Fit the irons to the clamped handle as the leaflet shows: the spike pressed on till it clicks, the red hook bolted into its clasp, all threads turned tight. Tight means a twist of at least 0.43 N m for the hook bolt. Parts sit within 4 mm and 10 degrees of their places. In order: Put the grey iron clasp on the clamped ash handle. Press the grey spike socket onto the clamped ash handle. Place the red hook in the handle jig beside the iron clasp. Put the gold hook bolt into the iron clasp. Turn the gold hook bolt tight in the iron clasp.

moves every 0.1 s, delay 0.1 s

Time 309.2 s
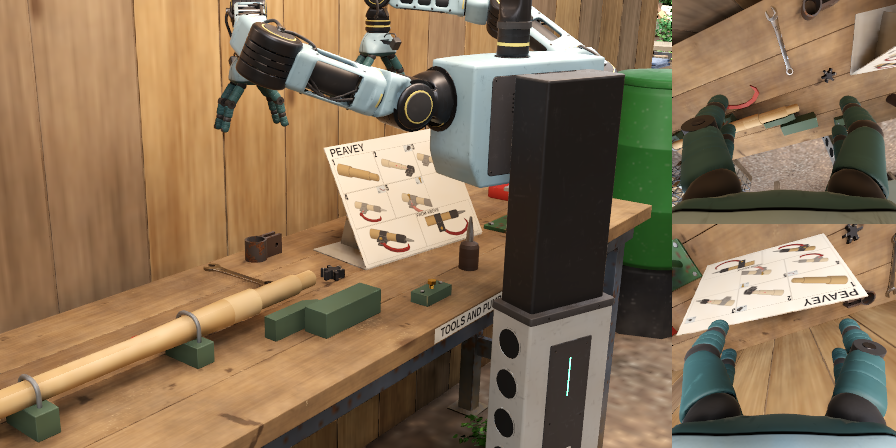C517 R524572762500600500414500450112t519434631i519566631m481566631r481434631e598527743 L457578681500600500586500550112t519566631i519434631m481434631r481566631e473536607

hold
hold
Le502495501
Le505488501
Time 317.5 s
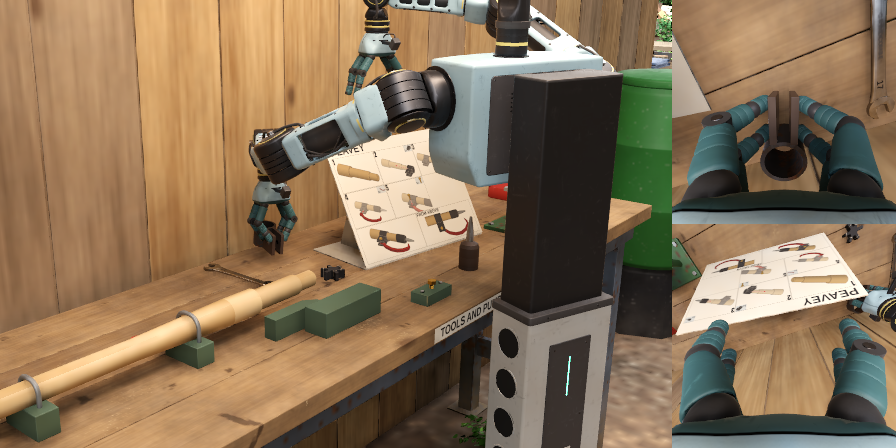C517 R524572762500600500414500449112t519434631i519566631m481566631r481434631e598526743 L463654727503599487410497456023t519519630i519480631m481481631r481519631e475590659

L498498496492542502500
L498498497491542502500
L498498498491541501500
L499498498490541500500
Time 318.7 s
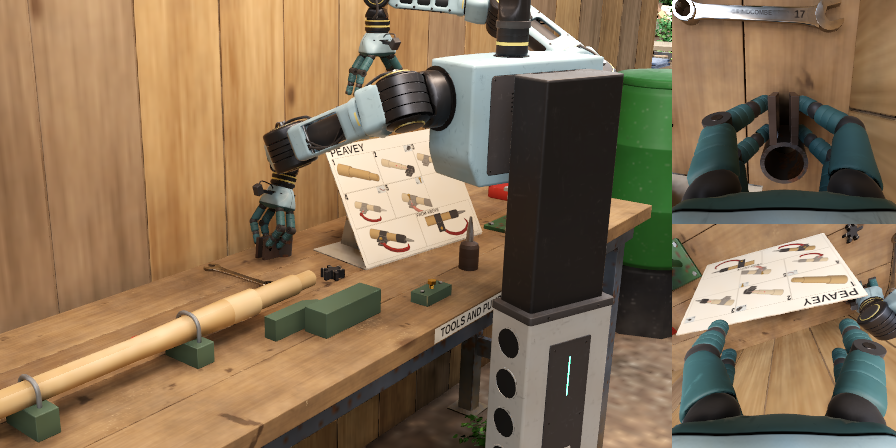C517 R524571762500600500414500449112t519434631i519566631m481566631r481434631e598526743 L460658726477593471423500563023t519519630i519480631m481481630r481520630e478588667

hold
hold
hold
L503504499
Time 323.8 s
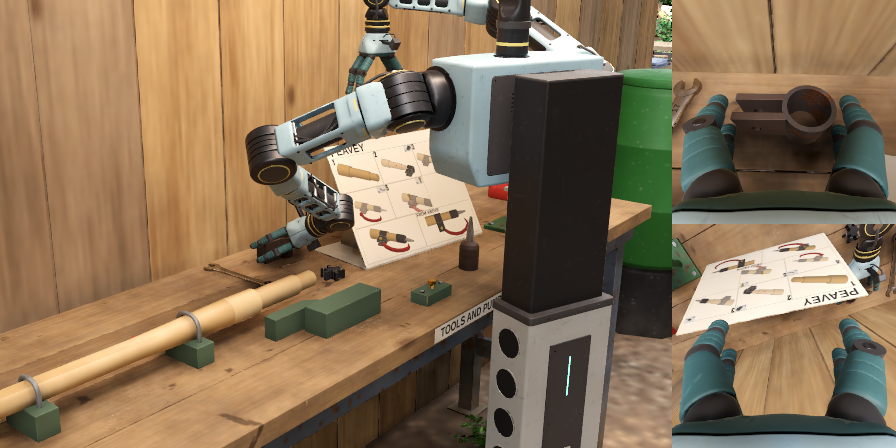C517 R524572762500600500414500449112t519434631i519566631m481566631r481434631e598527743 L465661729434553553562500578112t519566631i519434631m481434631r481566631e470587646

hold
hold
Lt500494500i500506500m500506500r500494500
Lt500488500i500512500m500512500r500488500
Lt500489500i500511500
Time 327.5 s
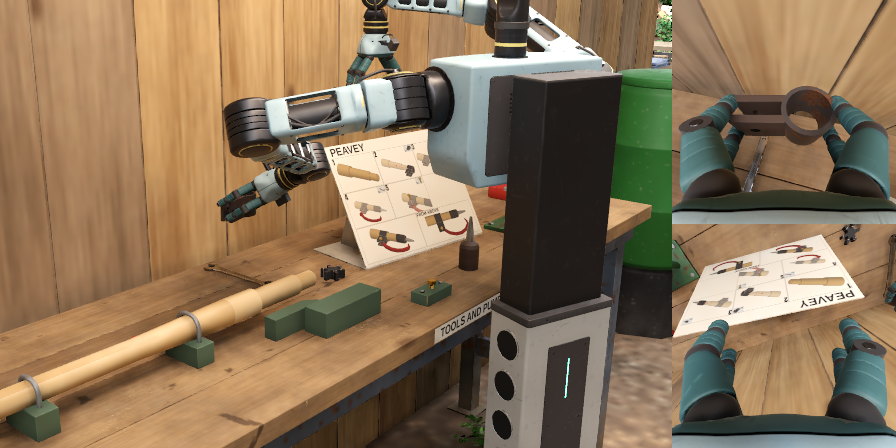C517 R522572760500600499414500449112t519434631i519566631m481566631r481434631e597527740 L446630710424553538545500589092t519553631i519445632m481446632r481553632e463570623

B476534500
B472540500
B468545500
B465548500
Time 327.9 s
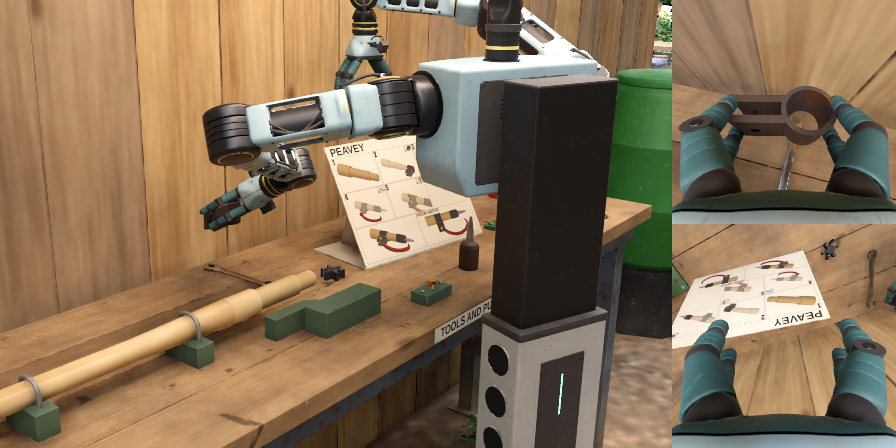C517 R515572742500600500414500449112t519434631i519566631m481566631r481434631e590526725 L438630693424553538545500589092t519553631i519445632m481446632r481553632e456570608

B462552500
B460555500
B459558500
B458559500
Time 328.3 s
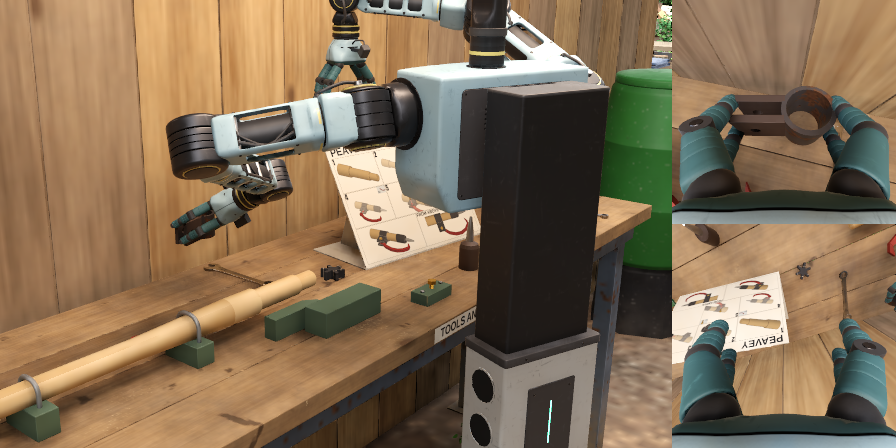C517 R504572717500600500414500449112t519434631i519566631m481566631r481434631e579526700 L427630668424553538545500589092t519553631i519445632m481446632r481553632e446570584

B457560501
B458559501
B459557500
B461555500
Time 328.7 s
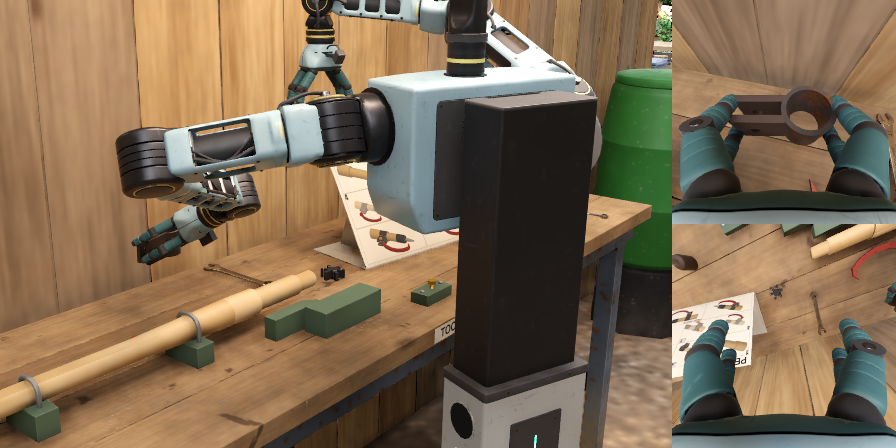C517 R490572688500600500414500449112t519434631i519566631m481566631r481434631e566527673 L414630639424553538545500589092t519553631i519445632m481446632r481553632e433570556

B462552500
B465548500
B469544500
B473539500
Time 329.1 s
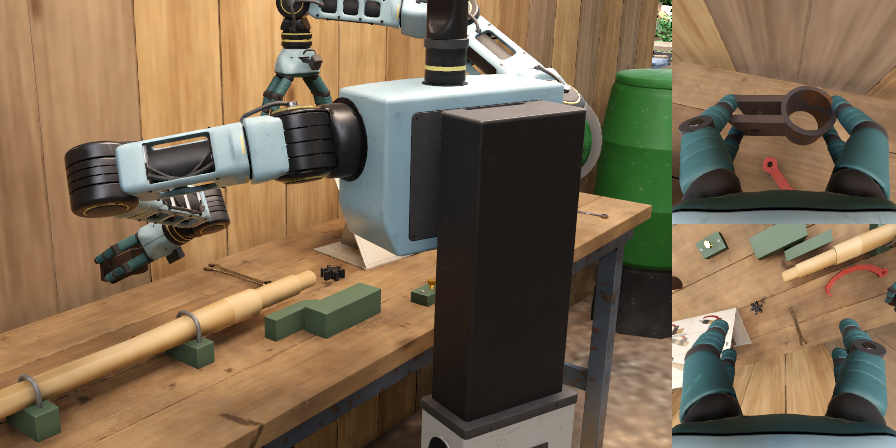C517 R480572664500600500414500449112t519434631i519566631m481566631r481434631e556527648 L403630615424553538545500589092t519553631i519445632m481446632r481553632e422570531

B477533500
B481526500
Lt500453494m499570481r499433481 B486519500
B491512500
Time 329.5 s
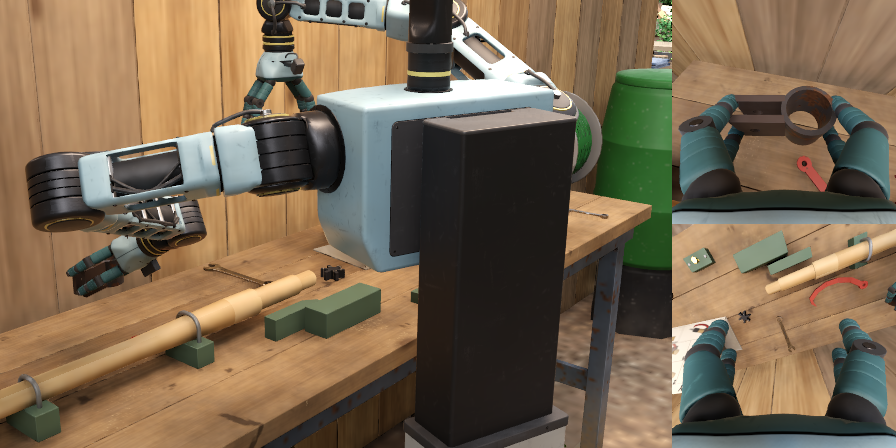C517 R473572650500600500414500449112t519434631i519566631m481566631r481434631e548527632 L396630601424553538545500589092t519553631i519445632m481446632r481553632e415570515

B496506500
hold
hold
hold
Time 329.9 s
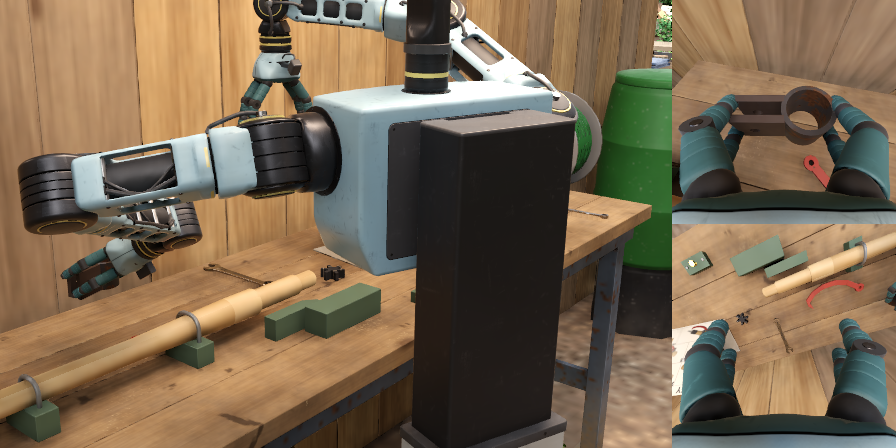C517 R472572648500600500414500449112t519434631i519566631m481566631r481434631e547527628 L396630598424553538545500589092t519553631i519445632m481446632r481553632e413570512

hold
hold
R506496496500500500500 L507498503501500498500
R511492494 L514498511502499496500
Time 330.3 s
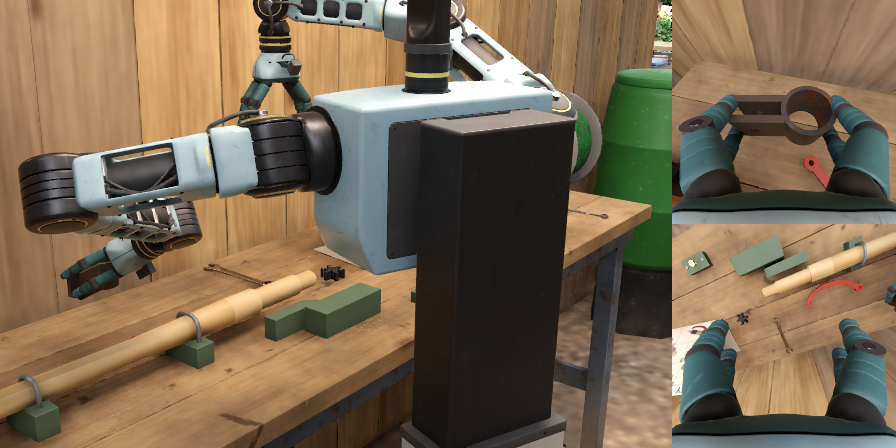C517 R472572647500600500414500449112t519434631i519566631m481566631r481434631e547527628 L395630598424553538545500589092t519553631i519445632m481446632r481553632e413570511

R521483489498500499500 L526498524504499491500
R531474483 L538499536507498486500
R540466476498500499500 L549499544509497481500
R546462471 L555500548511496478500
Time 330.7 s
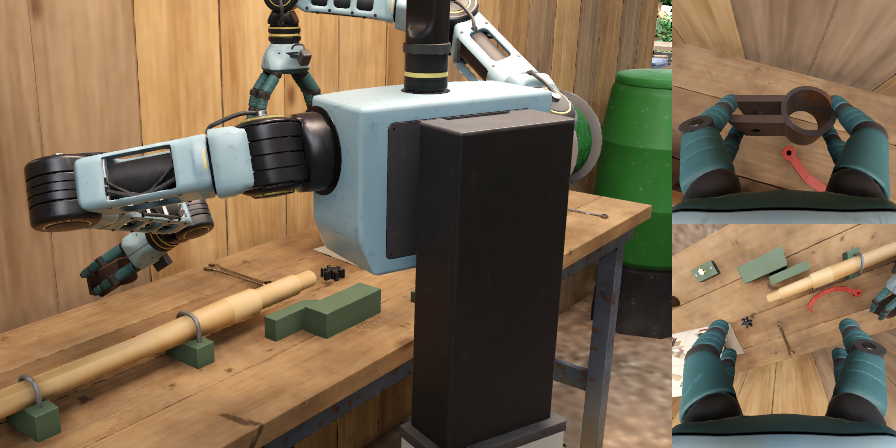C517 R479566644501600499414500449112t519434631i519566631m481566631r481434631e552523629 L404631607430560540543490590092t519553631i519445632m481446632r481553632e413572517

R549460469 L559500548511494476500
R549461469500500500500 L560500548511493474500
R544466472 L561499548511493473500
R537472477501500500500e532484491 L561497548510492472500
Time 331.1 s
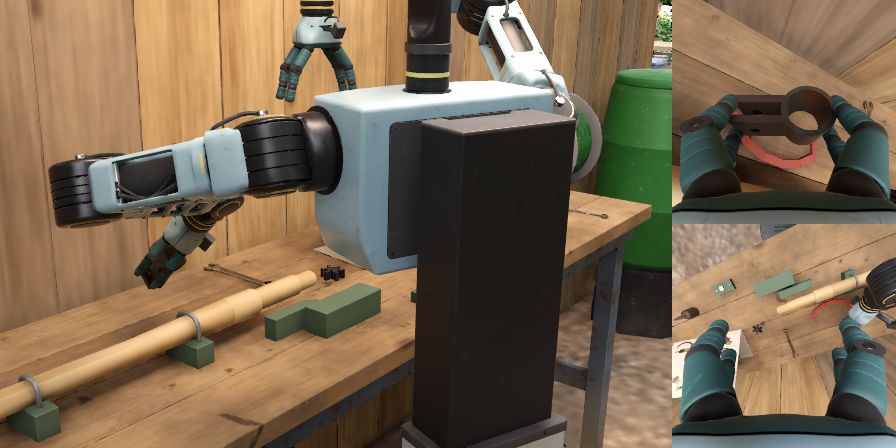C517 R494553634500600499414500449112t519434631i519566631m481566631r481434631e567515630 L423632624446572544530468590092t519553631i519445632m481445632r481553632e415576533

R525480484e522486490 L561496547509491472500
R515488490501500500500e513489490 L562494547508490471500
R508494495500500500500e505494494 L562494545507489470500
L563493544505488468500i499571482m499570482r499434482
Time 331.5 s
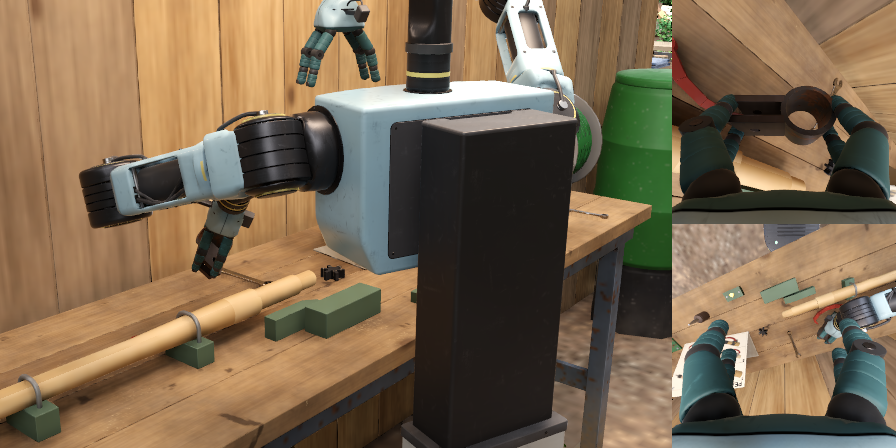C517 R502547629500600500414500449112t519434631i519566631m481566631r481434631e576510627 L443631641466582547506452588092t519553631i519445632m481445632r481552632e421580548

L563493542503488467500
L564494540501487466500
L563498536498485465500
L562502532496484464500
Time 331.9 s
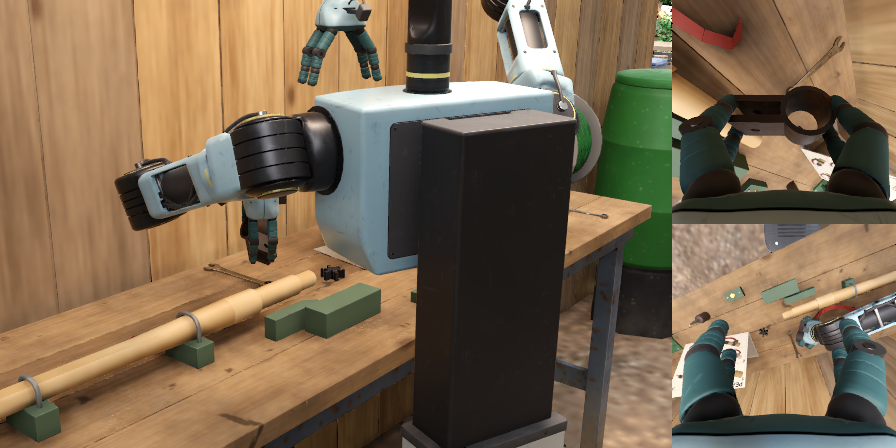C517 R503547629500600500414500449112t519434631i519566631m481566631r481434631e577509626 L464630655492588546475454585092t519553631i519445632m481445632r481552633e431584561

L559508525493483464500
L555515518490483464500
L549523510488482465500
L543530502486482467500
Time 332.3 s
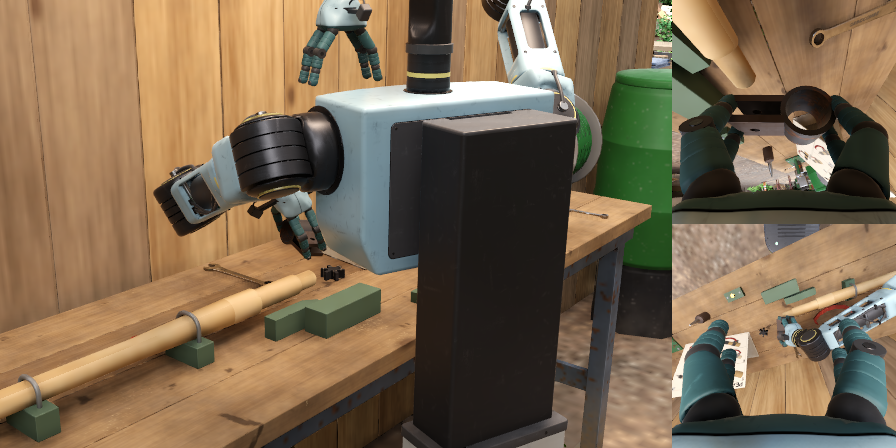C517 R503547629500600500414500449112t519434631i519566631m481566631r481434631e577509626 L485634664521590539444479580092t519553631i519445632m481445632r481552633e444589570

L535536493485483470500
L526537487486485474500
L515532483489488481500
L505523483493492488500
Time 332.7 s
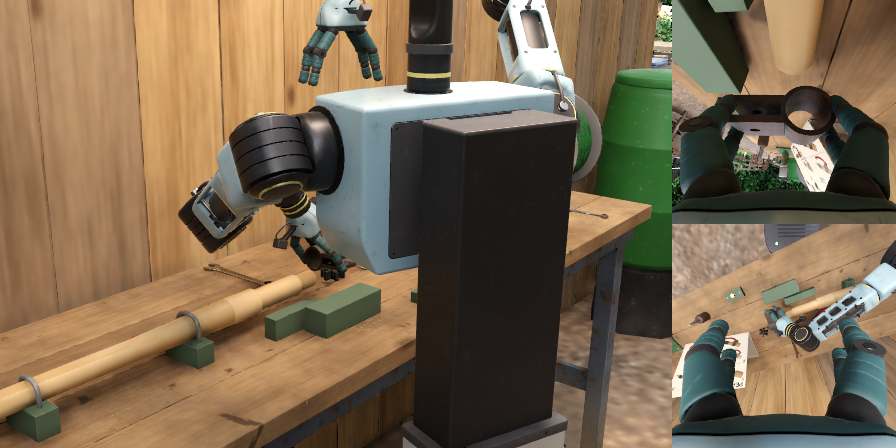C517 R503547629500600500414500449112t519434631i519566631m481566631r481434631e577509626 L497646663545584531428514568092t519553631i519445632m481445632r481552633e453596572

L498513486
L496506491
hold
L499499497
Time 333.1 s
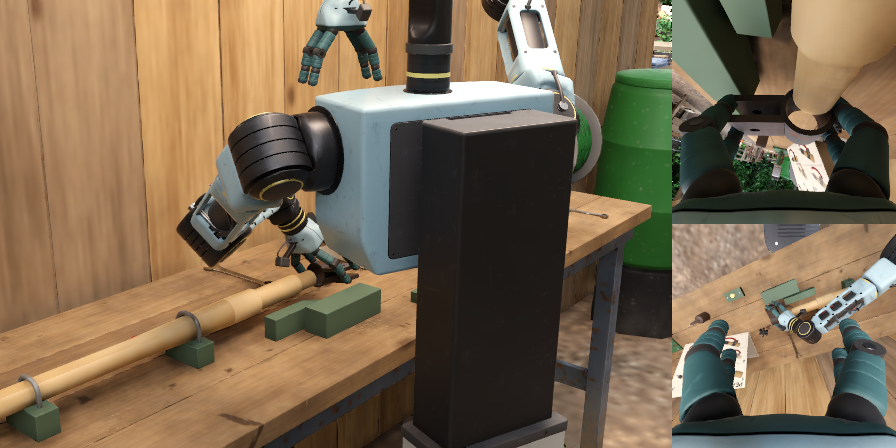C517 R503547629500600500414500449112t519434631i519566631m481566631r481434631e577509626 L497651659550582529426522563092t519553631i519445632m481445632r481552633e453600568

hold
hold
hold
L500498498500500499500
hold
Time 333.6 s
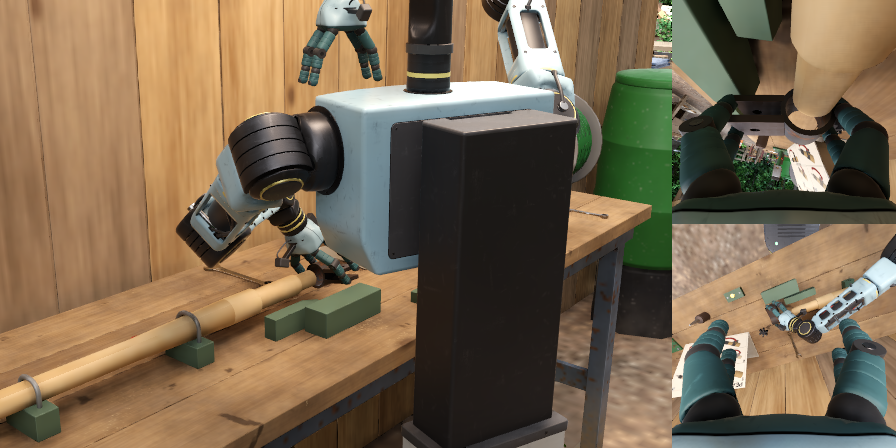C517 R503547629500600500414500449112t519434631i519566631m481566631r481434631e577509626 L497651659549582529426522563092t519553631i519445632m481445632r481552633e453601568

R500499497
R501499496 L500497499500500500500
Li499571481m499570481r499435482
R501499497
